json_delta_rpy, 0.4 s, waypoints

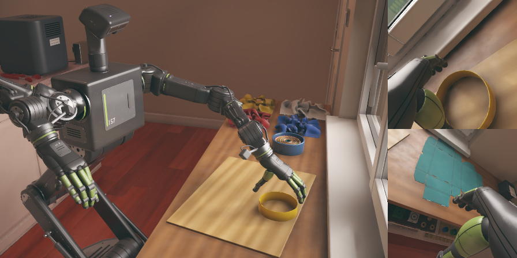R 301 -412 235, 0 0 -100, 100 0 0, 96, tips 15 -12 123, 21 106 124, 4 106 125, -13 107 122, -28 104 102. L 657 80 62, 1 0 -100, -100 -5 -1, 96, tips 15 27 114, 21 -121 114, 5 -121 116, -13 -121 112, -29 -118 91. Base. Camera 949 -957 728, -46 80 -38, 87 50 -1

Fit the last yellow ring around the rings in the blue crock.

{"right": {"position": {"x": 0.2, "y": 0.0, "z": -0.4}, "rotation": {"roll": -0.1, "pitch": 0.0, "yaw": 0.0}}, "left": {"position": {"x": 1.7, "y": 1.0, "z": -24.0}, "rotation": {"roll": -0.1, "pitch": 0.1, "yaw": 0.8}, "thumb": {"thumb_x": -0.2, "thumb_y": 0.0, "thumb_z": 0.1}, "index": {"index_x": 0.0, "index_y": -0.6, "index_z": -0.9}, "middle": {"middle_x": 0.0, "middle_y": 0.0, "middle_z": -0.1}, "little": {"little_x": -0.2, "little_y": -0.2, "little_z": 0.4}}, "base": {"forward": -0.1, "left": 0.0, "turn_left": 0.0}}
